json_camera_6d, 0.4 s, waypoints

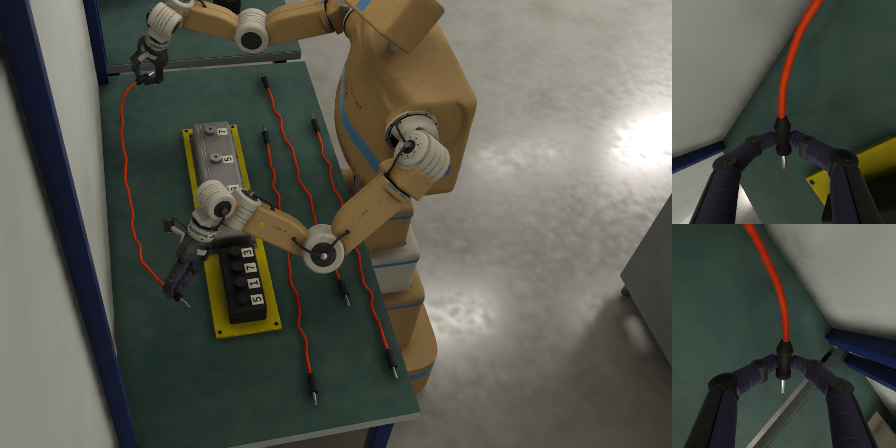R -532 -404 2121, -43 47 77, -75 -66 -1, 10, tips 0 -14 145, 0 13 146. L -353 145 1683, -44 83 35, 35 -20 91, 10, tips 0 13 145, 0 -14 146. Base. Camera 1501, 9 -64 -76
{"right": {"position": [-0.532, -0.404, 2.121], "rotation": [-0.508, 0.583, -0.634, -0.748, -0.663, -0.010], "gripper": 0.010, "thumb": [0.000, -0.014, 0.145], "index": [0.000, 0.013, 0.146]}, "left": {"position": [-0.353, 0.145, 1.683], "rotation": [-0.827, -0.524, 0.202, 0.352, -0.203, 0.914], "gripper": 0.010, "thumb": [0.000, 0.013, 0.145], "index": [0.000, -0.014, 0.146]}, "base": [0.000, 0.000, 0.000]}

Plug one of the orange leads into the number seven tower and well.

{"right": {"position": [-0.525, -0.397, 2.090], "rotation": [-0.569, 0.306, -0.763, -0.523, -0.851, 0.049], "gripper": 0.000, "thumb": [0.000, 0.018, 0.126], "index": [0.000, -0.032, 0.113]}, "left": {"position": [-0.349, 0.136, 1.669], "rotation": [-0.775, -0.627, -0.077, 0.031, -0.159, 0.987], "gripper": 0.000, "thumb": [0.000, -0.019, 0.126], "index": [0.000, 0.030, 0.113]}, "base": [0.000, 0.000, 0.000]}
